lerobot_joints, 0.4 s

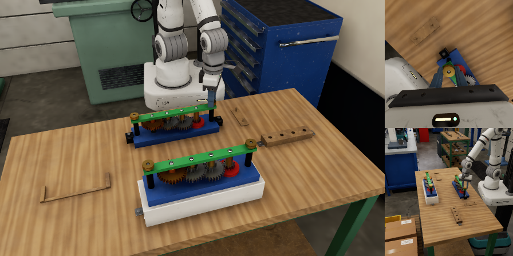R joints -22 2 138 0 40 -48, 355 120 112, 0 0 -100, 94 -35 0, 29. Torso joints 479. Base. Camera 1248 -50 724, -77 9 -63, 12 99 -1
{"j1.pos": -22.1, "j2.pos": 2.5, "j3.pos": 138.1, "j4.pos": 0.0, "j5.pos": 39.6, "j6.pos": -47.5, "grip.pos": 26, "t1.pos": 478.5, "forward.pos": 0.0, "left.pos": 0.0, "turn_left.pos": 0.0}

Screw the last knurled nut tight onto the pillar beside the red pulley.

{"j1.pos": -22.3, "j2.pos": 2.6, "j3.pos": 138.1, "j4.pos": -0.1, "j5.pos": 39.4, "j6.pos": 5.3, "grip.pos": 0, "t1.pos": 478.5, "forward.pos": 0.1, "left.pos": 0.0, "turn_left.pos": 0.0}
